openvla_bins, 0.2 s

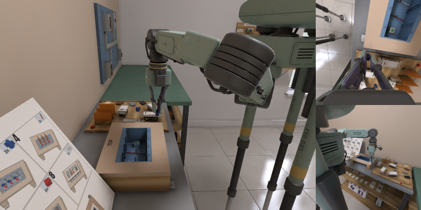R -3 10 755, -3 93 37, -97 6 -22, 9. Base. Camera 405, 2 -93 -37

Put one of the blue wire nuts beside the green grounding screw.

116 130 102 131 47 96 14 128 128 128
